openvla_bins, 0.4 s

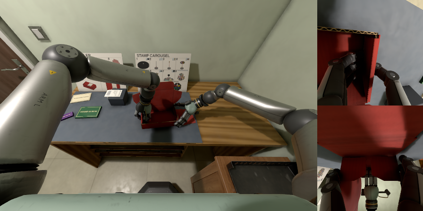R 111 60 702, -78 45 43, 10 77 -63, 126, tips 0 -82 141, 23 75 146, 0 76 146, -23 78 144. L -116 83 698, -26 67 70, -96 -8 -28, 9, tips 0 3 145, 23 -23 145, 0 -23 146, -23 -24 146. Base. Head 0 48. Camera 611, 0 -67 -75

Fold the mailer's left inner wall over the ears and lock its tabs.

128 128 128 128 128 128 255 128 127 128 128 128 128 128 128 128 128 128 128 133 125 126 130 134 122 27 128 131 128 128 124 128 128 124 128 128 124 128 128 128 128 128 128
